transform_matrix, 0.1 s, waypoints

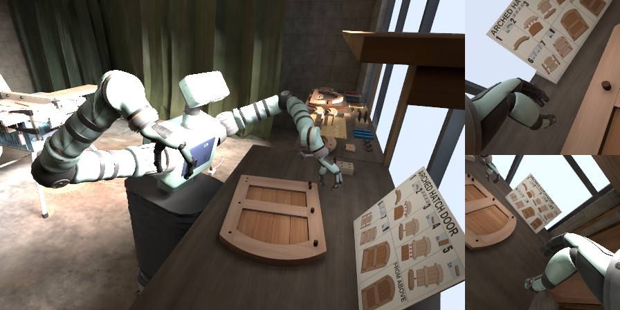R 401 -386 346, 0 0 -100, 96 29 0, 59, tips 12 3 104, 18 75 105, 3 75 105. L 635 181 100, 2 -1 -100, -100 3 -2, 26, tips 12 -20 104, 20 -58 105, 5 -58 105. Base. Camera 805 -761 641, -49 76 -43, 83 55 1
right matrix: -0.293 0.956 -0.001 0.401 0.956 0.293 0.001 -0.386 0.001 -0.001 -1.000 0.346; gripper: 0.059; thumb: 0.012 0.003 0.104; index: 0.018 0.075 0.105; middle: 0.003 0.075 0.105
left matrix: -0.029 -0.999 0.021 0.635 -1.000 0.029 -0.007 0.181 0.007 -0.021 -1.000 0.100; gripper: 0.026; thumb: 0.012 -0.020 0.104; index: 0.020 -0.058 0.105; middle: 0.005 -0.058 0.105
base: 0.000 0.000 0.000

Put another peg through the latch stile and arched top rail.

right matrix: -0.296 0.955 -0.004 0.401 0.955 0.296 -0.004 -0.386 -0.003 -0.005 -1.000 0.346; gripper: 0.058; thumb: 0.013 0.003 0.104
left matrix: 0.171 -0.985 0.013 0.624 -0.985 -0.171 0.002 0.248 0.001 -0.013 -1.000 0.099; index: 0.020 -0.059 0.105
